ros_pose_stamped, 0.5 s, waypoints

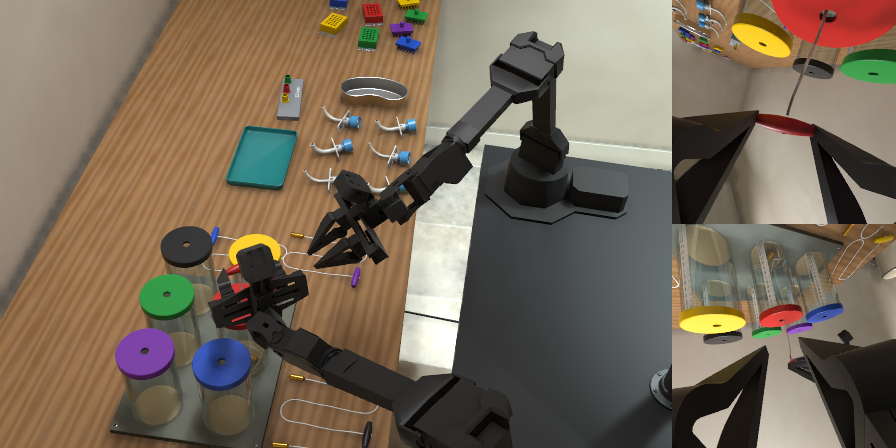R 432 13 239, 72 48 -50, -55 83 -1, 30. L 538 86 263, 58 -79 -21, 80 60 -4, 49. Camera 215 918 1241, 14 -69 -71, -98 -21 1
right_pose: {position: {x: 0.4317, y: 0.0129, z: 0.2395}, orientation: {x: -0.252, y: 0.828, z: 0.143, w: 0.480}}
right_gripper: {position: 0.0300}
left_pose: {position: {x: 0.5384, y: 0.0857, z: 0.2629}, orientation: {x: 0.338, y: 0.701, z: -0.295, w: 0.555}}
left_gripper: {position: 0.0491}

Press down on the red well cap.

right_pose: {position: {x: 0.4318, y: 0.0131, z: 0.2396}, orientation: {x: -0.251, y: 0.827, z: 0.145, w: 0.482}}
right_gripper: {position: 0.0299}
left_pose: {position: {x: 0.5412, y: 0.0849, z: 0.2117}, orientation: {x: 0.358, y: 0.756, z: -0.264, w: 0.479}}
left_gripper: {position: 0.0395}
